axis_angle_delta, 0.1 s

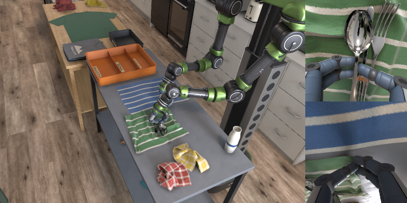R 508 -97 25, 0 34 -94, -100 8 3, 0, tips 0 -3 142, 12 3 144, -12 5 144. L 627 24 18, 0 0 -100, 100 1 0, 2, tips 0 9 128, 12 -10 131, -12 -10 130. Base. Camera 1150 924 1083, -35 -67 -65, -90 42 5

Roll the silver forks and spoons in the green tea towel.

right thumb: 0.0 1.7 -1.1; index: 0.0 -1.4 -0.8; middle: 0.0 -1.4 -0.8
left position: 0.1 0.0 -0.6; rotation: -0.03 -0.74 0.67 0.2; gripper: 0.0; thumb: 0.0 -0.3 -0.2; index: 0.0 0.3 -0.2; middle: 0.0 0.3 -0.1
base: 0.0 0.0 0.0
